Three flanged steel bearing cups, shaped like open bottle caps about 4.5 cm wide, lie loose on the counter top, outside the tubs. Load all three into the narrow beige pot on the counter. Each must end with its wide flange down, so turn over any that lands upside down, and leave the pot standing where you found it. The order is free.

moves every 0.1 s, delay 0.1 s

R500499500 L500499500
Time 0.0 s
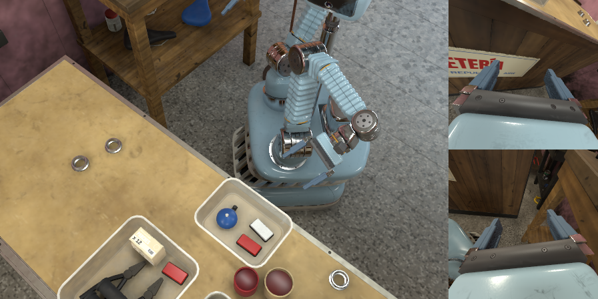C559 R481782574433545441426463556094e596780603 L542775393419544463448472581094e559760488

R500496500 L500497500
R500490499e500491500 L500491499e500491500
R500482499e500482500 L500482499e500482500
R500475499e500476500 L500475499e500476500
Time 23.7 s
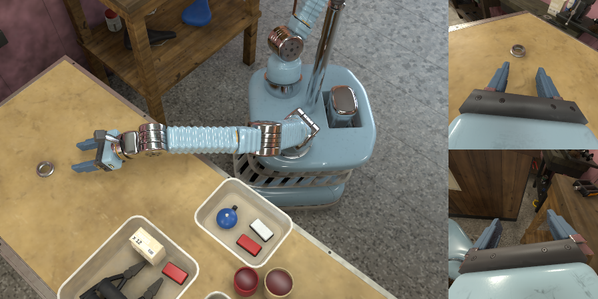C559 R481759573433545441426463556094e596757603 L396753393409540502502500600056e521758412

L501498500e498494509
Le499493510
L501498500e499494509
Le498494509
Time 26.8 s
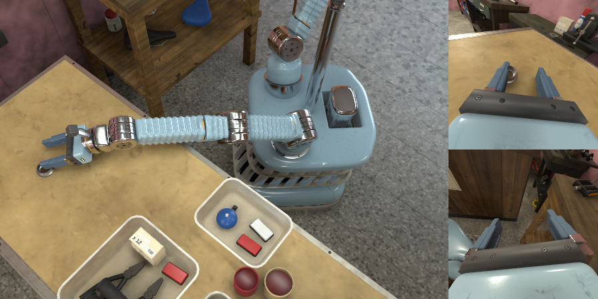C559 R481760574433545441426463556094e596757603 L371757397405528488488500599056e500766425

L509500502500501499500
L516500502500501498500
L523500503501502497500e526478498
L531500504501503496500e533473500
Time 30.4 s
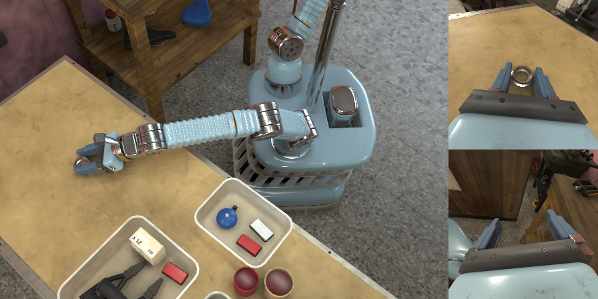C559 R481760573433545441426463556094e596757603 L395759392410544496495500600047e521752421

L522482487500497500500
L533484479500495500500
L543484471500493500500
L546485469500493500500
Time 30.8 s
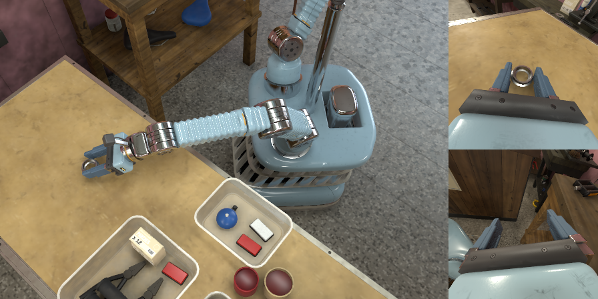C559 R481759573433545441426463556094e596757603 L407753385411544490489500599047e530747422

L548485467500492500500
L549486467500491500500
L549485467500490499500
L549485467500489499500
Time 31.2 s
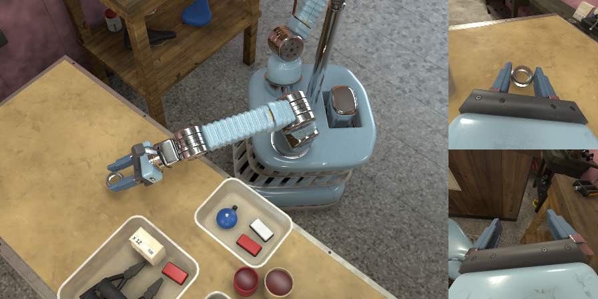C559 R481759573433545441426463556094e596757603 L427747371413544479476500597047e544742424

L549485467500489500500
L549485467500489500500
L549486467500489500500
L549487466500489499500
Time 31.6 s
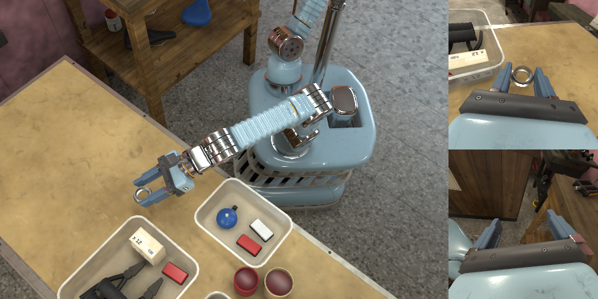C559 R481759573433545441426463556094e596757603 L447742358417544466462500592047e554740427

L550489466500488500500
L550492466500488500500
L551496466500488500500
L550499467500488499500
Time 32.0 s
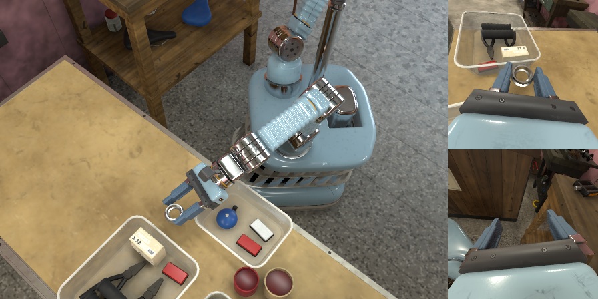C559 R481759573433545441426463556094e596757603 L467739344424544453447499585047e561739430

L551500466500488499500
L551500466500489500500
L551500466500489500500
L549500468500489500500
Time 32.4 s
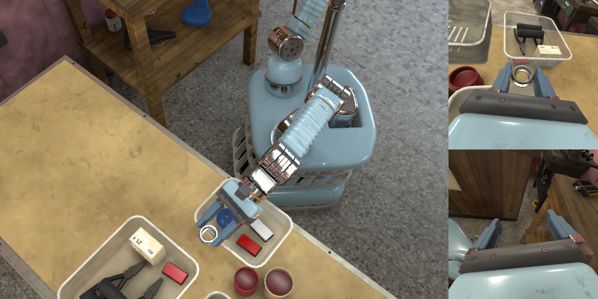C559 R481759573433545441426463556094e596757603 L488740331432545441434500575047e564738432

L543500472500491500500
L534500478500493500500
L520500487
hold
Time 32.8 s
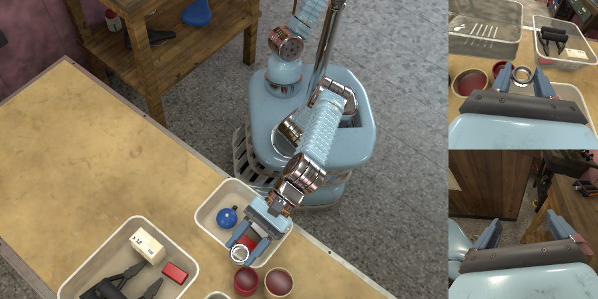C559 R481759573433545441426463556094e596757603 L502740322438545435427499569047e565738431

hold
hold
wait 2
L499498501
hold
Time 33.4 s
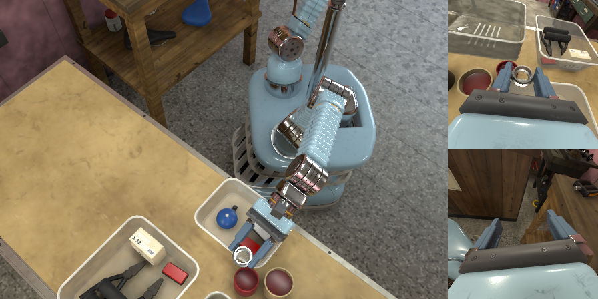C559 R481759573433545441426463556094e596757603 L502740321439545435427499568047e565738431

hold
hold
L511499494499498500500
L523500486499497500500
L536501478499495500500
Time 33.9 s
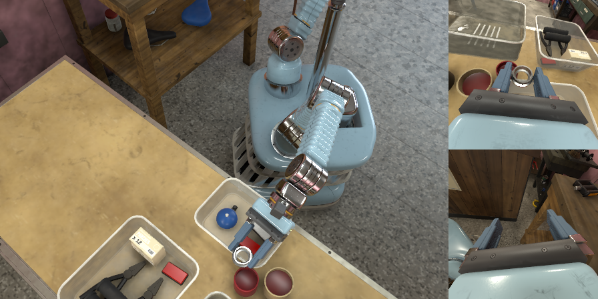C559 R481759573433545441426463556094e596757603 L505741320440544434426500567047e565739431

L542501473499493500500
L538501476499493500500
L528501482500495500500
L516504490500497500500
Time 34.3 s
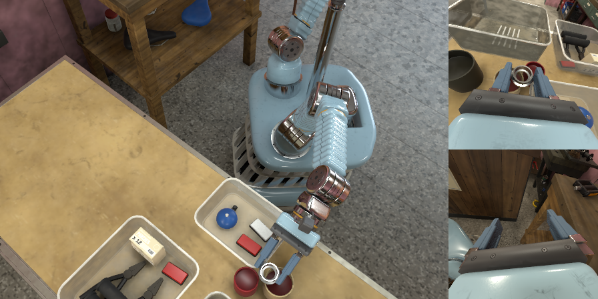C559 R481759573433545441426463556094e596757603 L520742311445544429421500561047e563740427

L508506496
L503504499
L501501500500500500510
hold
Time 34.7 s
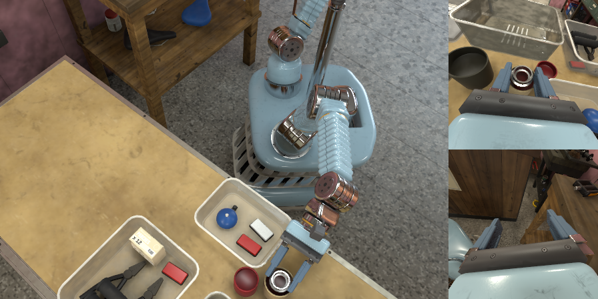C559 R481759573433545441426463556094e596757603 L523744308446544428420500560047e563740427

hold
hold
hold
hold
L506494509
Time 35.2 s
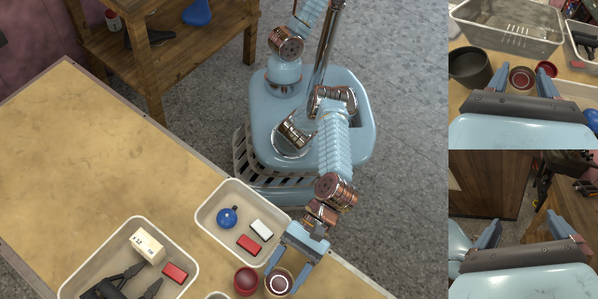C559 R481759573433545441426463556094e596757603 L523744308446544428420500560057e563740427

L514489519
L525486532e524492531
L531488540e528492539
L530490539e526495538
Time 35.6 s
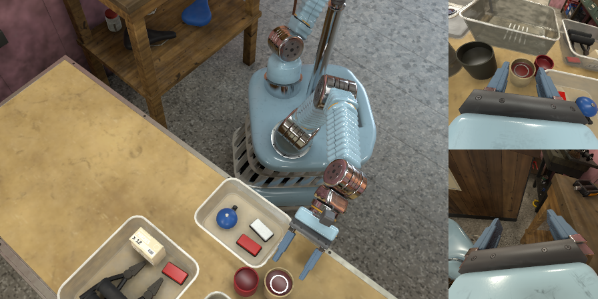C559 R481759573433545441426463556094e596757603 L532740320447543427420500560057e572737439

L523492532
L516495522501500500500
L511496515
L506498507
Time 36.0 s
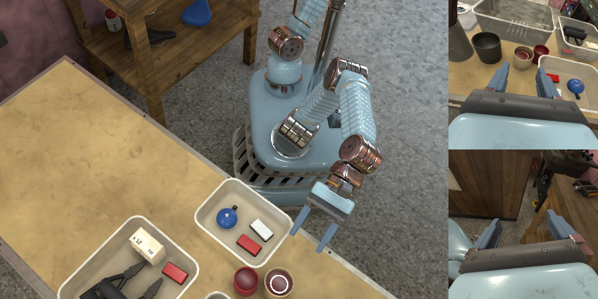C559 R481759574433545441426463556094e596757603 L539738330447543428420500559057e578736448

hold
L500499500
hold
hold
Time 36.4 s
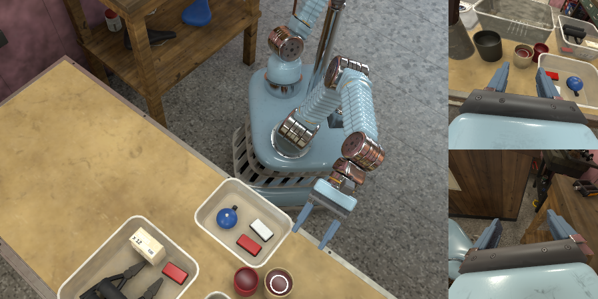C559 R481759573433545441426463556094e596757603 L539738331446544428420500560057e578736449

hold
hold
hold
hold
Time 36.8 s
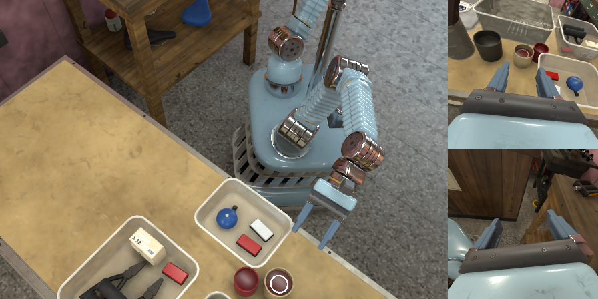C559 R481759573433545441426463556094e596757603 L539738331446544428420500560057e578736449

hold
hold
hold
hold
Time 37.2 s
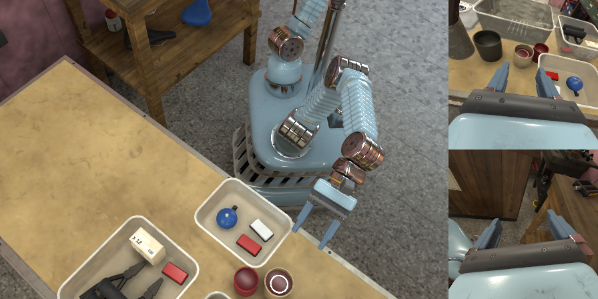C559 R481759573433545441426463556094e596757603 L539738331446544428420500560057e578736449

done
